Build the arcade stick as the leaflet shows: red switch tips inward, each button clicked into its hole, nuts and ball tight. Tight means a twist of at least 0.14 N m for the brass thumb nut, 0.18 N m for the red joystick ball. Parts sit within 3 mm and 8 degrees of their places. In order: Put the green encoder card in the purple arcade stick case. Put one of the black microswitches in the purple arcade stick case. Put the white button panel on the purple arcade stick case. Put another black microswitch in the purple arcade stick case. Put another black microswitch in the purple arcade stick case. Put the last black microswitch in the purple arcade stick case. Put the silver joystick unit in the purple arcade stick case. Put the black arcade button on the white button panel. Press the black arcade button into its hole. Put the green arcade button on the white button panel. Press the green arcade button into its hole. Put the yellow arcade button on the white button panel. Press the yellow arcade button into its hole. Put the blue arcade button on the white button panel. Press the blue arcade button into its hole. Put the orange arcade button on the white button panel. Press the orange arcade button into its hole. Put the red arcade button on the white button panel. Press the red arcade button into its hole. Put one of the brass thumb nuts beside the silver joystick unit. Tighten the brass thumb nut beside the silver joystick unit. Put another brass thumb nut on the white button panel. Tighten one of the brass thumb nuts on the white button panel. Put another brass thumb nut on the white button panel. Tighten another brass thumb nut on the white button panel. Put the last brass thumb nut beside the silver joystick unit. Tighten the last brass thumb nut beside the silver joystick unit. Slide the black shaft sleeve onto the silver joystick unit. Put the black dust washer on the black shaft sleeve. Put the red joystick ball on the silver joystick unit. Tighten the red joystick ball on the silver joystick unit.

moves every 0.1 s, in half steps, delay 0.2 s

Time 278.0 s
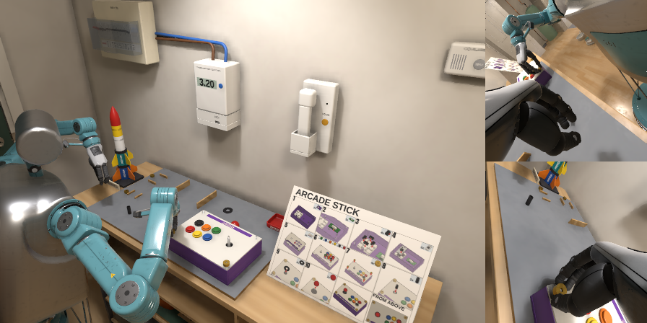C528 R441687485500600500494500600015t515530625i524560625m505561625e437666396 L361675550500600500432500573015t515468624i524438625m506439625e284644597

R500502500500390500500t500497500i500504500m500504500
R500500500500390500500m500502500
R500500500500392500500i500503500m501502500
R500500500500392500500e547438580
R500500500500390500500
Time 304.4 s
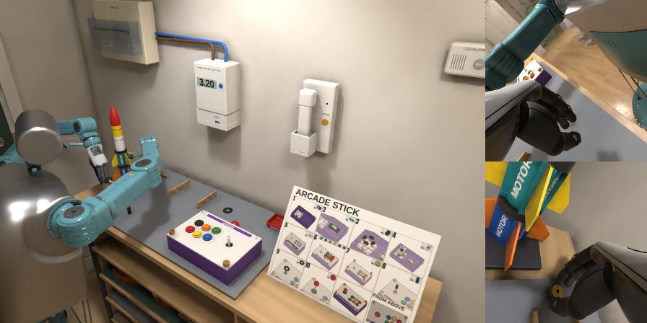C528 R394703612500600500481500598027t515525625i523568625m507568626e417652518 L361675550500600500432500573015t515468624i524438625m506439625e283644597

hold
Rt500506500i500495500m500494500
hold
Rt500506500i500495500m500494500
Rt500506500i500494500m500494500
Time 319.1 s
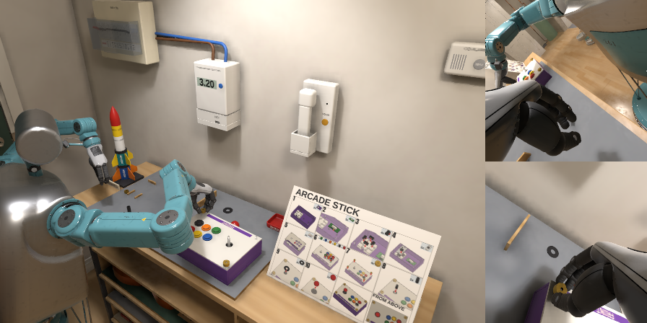C528 R464687515500600500591500541013t515533624i524560625m506560625e457638434 L361675550500600500432500573015t515468624i524438625m506439625e283643596

R500500500500602500500e496466596
R500500500498602499500e485454591
R501500498498592499500t501507498i499497499m500497499e480458579
R500500500498554499500t500502500i500499500m500499500
R501500498500518500500t500499500i500501500m500501500
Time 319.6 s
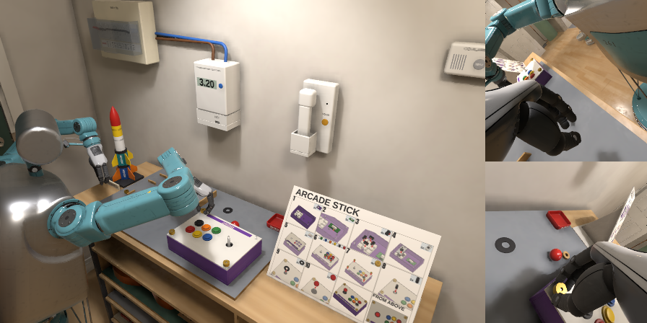C528 R464687515500600500587500450013t515532624i524560625m506560625e455627458 L361675550500600500432500573015t515468624i524438625m506439625e283643597

Rt500499500i500502500m500501500
Rt500499500i500502500m500502500
Rt500498499i500503500m500503500
R500500500t500497499i500503500m500503500
hold
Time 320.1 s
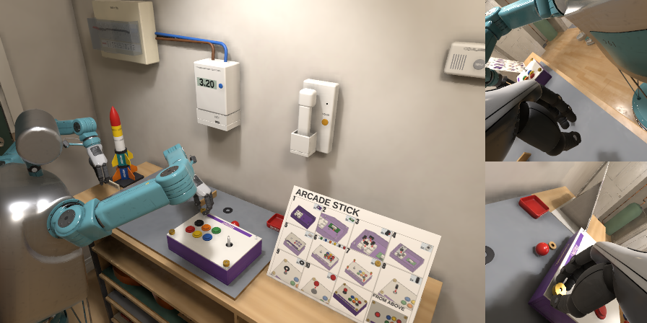C528 R464687514500600500578500437018t515529624i524563625m506563625e454627460 L361675550500600500432500573015t515468624i524438625m506439625e283643597

R500500500500488500500t500499500m500503500
R500500500500448500500i500501500e503498463
R500500500500410500500i500501500
R498500499500392500500i500501500
R500500500502388501500e504532392
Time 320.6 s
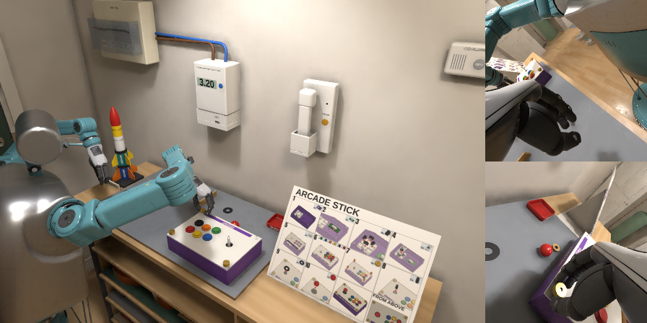C528 R464687514500600500595500468024t515527624i524566625m506566625e455628452 L361675550500600500432500573015t515468624i524438625m506439625e283643597

R500500500502388501500
R500500500500388500500
R500500500502390501500
R500500500502392501500e484550427
R502500501502398501500
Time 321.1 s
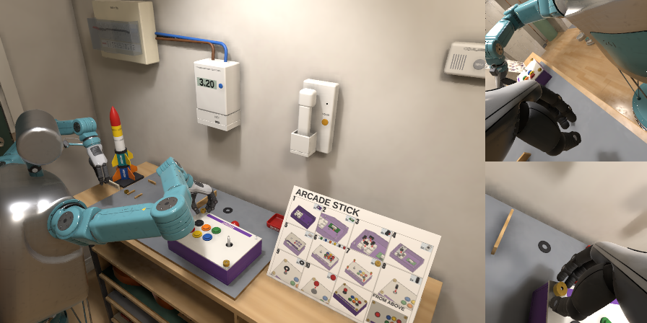C528 R464687514500600499582500557024t515527624i524566625m506567625e455640426 L361675550500600500432500573015t515468624i524438625m506439625e283643597

R502498501502404501500
R503500499502406501500
R503500499502406501500
R502498501500404500500
R502500501500396500500
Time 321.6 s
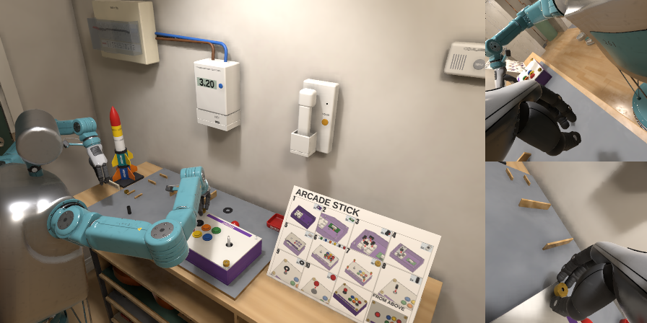C528 R464687514500600500504500600024t515527624i524566625m506567625e454645420 L361675550500600500432500573015t515468624i524438625m506439625e283643597

R500500500500390500500t500502500i500497500m500496500
R499500502500386500500t500504500i500496500m500495500
R499500502500386500500i500496500
R499500502500386500500t500503500i500496500m500497500
R498500499498400499500t500503500
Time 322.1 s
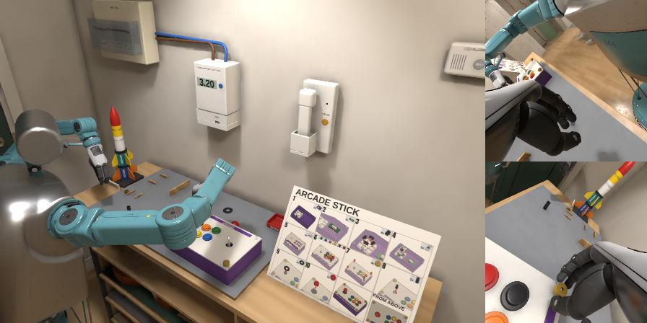C528 R465687514500600500419500559018t515530624i524563625m506563625e459642441 L361675550500600500432500573015t515468624i524438625m506439625e283643597

R498500499498442499500i500499499m500498499
R500500500498492499500t501508498i499497499m500496498
R500500500498546499500t501514495i499495498m500494497e501498462
R500500500498584499500t501513496m500495498
R498500499498600499500t501513496i499494498m500494498e495506405
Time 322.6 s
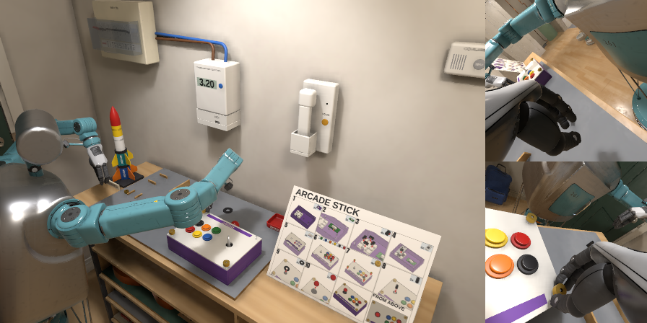C528 R464687515500600500402500521013t515532624i524560625m506560624e459642450 L362675550500600500432500573015t515468624i524438625m506439625e283643597

R498500499500602500500t501513496
R500500500500602500500m500493497
R501500498500600500500e482510418
R499500497503598499500
R498500499503598499500
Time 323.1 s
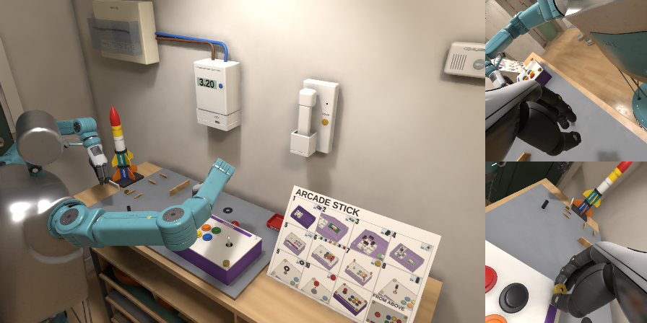C528 R464687515500600499450501587013t515532624i524560624m506560625e456645427 L361675550500600500432500573015t515468624i524438625m506439625e283643597

R500502500500598500500
R500500500500598500500
R499500497500598500500
R501500498500600500500e505474528
R500500500498602499500 Le502506501
